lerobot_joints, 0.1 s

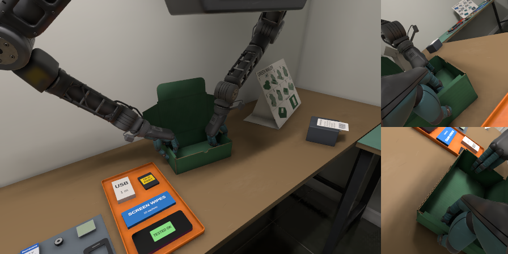R joints 44 33 -123 107 18 -46 27, 147 -100 31, -4 -37 -93, 10 92 -37, 6, tips 15 36 122, 23 57 123, 6 58 123, -10 44 55. L joints 39 51 -111 98 -60 20 74, 177 132 46, -6 -17 -98, 28 94 -18, 4, tips 16 -37 123, 23 -57 124, 6 -55 123, -10 -44 55. Torso joints 596. Base. Camera -444 401 513, 76 -45 -46, -53 -85 -4
{"right_j1.pos": 44.3, "right_j2.pos": 33.5, "right_j3.pos": -123.3, "right_j4.pos": 106.9, "right_j5.pos": 17.6, "right_j6.pos": -45.6, "right_j7.pos": 27.0, "right_grip.pos": 6, "right_thumb_x.pos": 15.3, "right_thumb_y.pos": 36.5, "right_thumb_z.pos": 122.3, "right_index_x.pos": 22.6, "right_index_y.pos": 57.2, "right_index_z.pos": 123.2, "right_middle_x.pos": 6.0, "right_middle_y.pos": 58.1, "right_middle_z.pos": 122.5, "right_ring_x.pos": -9.9, "right_ring_y.pos": 43.6, "right_ring_z.pos": 55.3, "left_j1.pos": 39.0, "left_j2.pos": 51.1, "left_j3.pos": -110.6, "left_j4.pos": 98.3, "left_j5.pos": -60.2, "left_j6.pos": 19.5, "left_j7.pos": 74.0, "left_grip.pos": 4, "left_thumb_x.pos": 16.4, "left_thumb_y.pos": -37.3, "left_thumb_z.pos": 123.0, "left_index_x.pos": 22.7, "left_index_y.pos": -57.1, "left_index_z.pos": 124.0, "left_middle_x.pos": 5.7, "left_middle_y.pos": -55.0, "left_middle_z.pos": 122.6, "left_ring_x.pos": -10.5, "left_ring_y.pos": -43.9, "left_ring_z.pos": 55.5, "t1.pos": 595.9, "forward.pos": 0.0, "left.pos": 0.0, "turn_left.pos": 0.0}

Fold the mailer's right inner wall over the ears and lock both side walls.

{"right_j1.pos": 44.3, "right_j2.pos": 33.6, "right_j3.pos": -123.2, "right_j4.pos": 107.0, "right_j5.pos": 17.4, "right_j6.pos": -45.4, "right_j7.pos": 27.0, "right_grip.pos": 0, "right_thumb_x.pos": 16.3, "right_thumb_y.pos": 51.9, "right_thumb_z.pos": 116.3, "right_index_x.pos": 22.7, "right_index_y.pos": 55.7, "right_index_z.pos": 122.7, "right_middle_x.pos": 6.0, "right_middle_y.pos": 54.1, "right_middle_z.pos": 121.0, "right_ring_x.pos": -9.9, "right_ring_y.pos": 43.1, "right_ring_z.pos": 55.7, "left_j1.pos": 39.0, "left_j2.pos": 50.9, "left_j3.pos": -110.9, "left_j4.pos": 98.1, "left_j5.pos": -60.3, "left_j6.pos": 19.2, "left_j7.pos": 74.3, "left_grip.pos": 3, "left_thumb_x.pos": 16.3, "left_thumb_y.pos": -36.4, "left_thumb_z.pos": 123.0, "left_index_x.pos": 22.7, "left_index_y.pos": -57.2, "left_index_z.pos": 124.0, "left_middle_x.pos": 5.7, "left_middle_y.pos": -55.1, "left_middle_z.pos": 122.7, "left_ring_x.pos": -10.4, "left_ring_y.pos": -44.1, "left_ring_z.pos": 56.8, "t1.pos": 595.5, "forward.pos": 0.0, "left.pos": -0.1, "turn_left.pos": 0.0}
